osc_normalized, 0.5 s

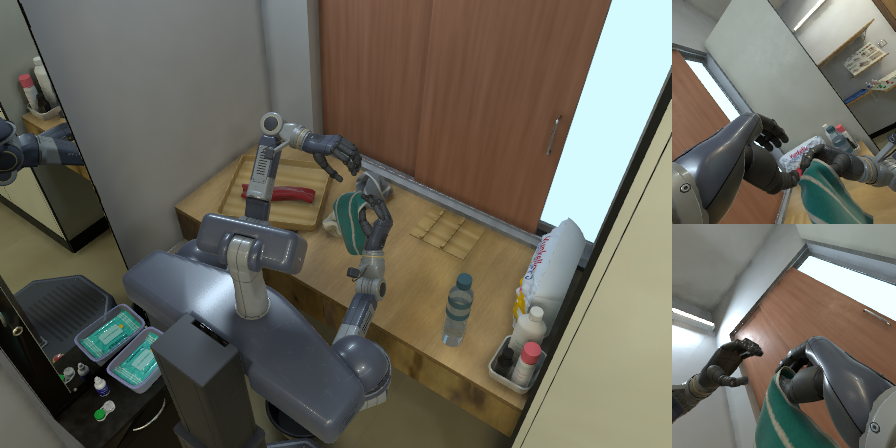R 559 113 1119, 37 85 38, 50 -52 69, 0, tips 17 46 122, 22 59 126, 4 56 125, -13 52 122, -28 54 109. L 554 165 1193, 10 -70 -71, -11 70 -71, 46, tips 15 -16 125, 21 -77 125, 4 -77 125, -13 -77 122, -27 -79 109. Base. Camera -410 -548 2235, 55 43 -72, 60 -80 -1

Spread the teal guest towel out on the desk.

[0.000, 0.000, 0.000, 0.000, 0.000, 0.000, 1.00, 0.000, 0.000, 0.000, 0.000, 0.000, 0.000, 0.000, 0.000, 0.000, 0.000, 0.000, 0.000, 0.000, 0.000, 0.000, -0.006, 0.044, 0.043, 0.000, 0.000, 0.000, 0.05, 0.000, 0.000, 0.000, 0.000, 0.000, 0.000, 0.000, 0.000, 0.000, 0.000, 0.000, 0.000, 0.000, 0.000, 0.000, 0.000, 0.000, 0.000]
